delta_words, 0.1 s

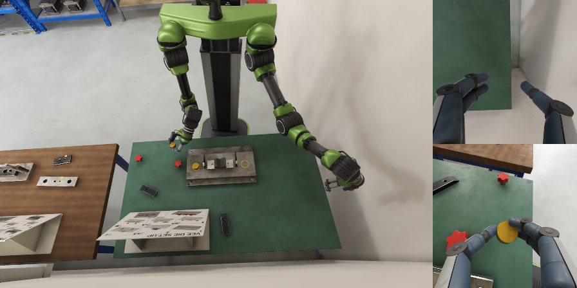R -317 1052 569, -74 66 -10, -28 -17 94, 23, tips 0 -20 145, 12 14 145, -12 25 147. L 491 965 277, 0 100 0, 99 0 -10, 53, tips 0 36 146, 12 -34 147, -12 -34 147. Base. Camera 1997, -5 88 47, 100 6 0

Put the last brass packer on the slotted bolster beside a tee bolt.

R right 71 up 12 near 8 ccw 8 tipright 1 close 15t500512496i500497499m500483495 L right 0 open 1t500500500i500500500m500500500 B500500500
